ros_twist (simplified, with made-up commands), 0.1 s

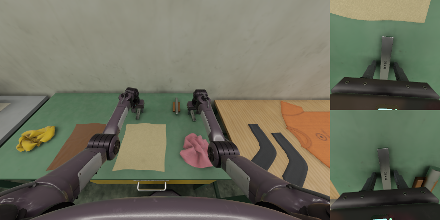R 673 -213 893, 14 1 -99, -6 100 0, 50. L 690 204 893, 14 0 -99, 0 100 0, 50. Base. Head 0 49. Camera 134 0 1544, 66 0 -75, 0 -100 0

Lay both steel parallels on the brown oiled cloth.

right_twist: {linear: {x: 0.000, y: -0.002, z: -0.005}, angular: {x: 0.01, y: 0.03, z: -0.01}}
right_gripper: {position: 0.043}
left_twist: {linear: {x: 0.003, y: 0.001, z: 0.000}, angular: {x: 0.01, y: -0.03, z: 0.00}}
left_gripper: {position: 0.043}
cmd_vel: {linear: {x: 0.000, y: 0.000}, angular: {z: 0.00}}
head: {pan: 0.00, tilt: 0.00}
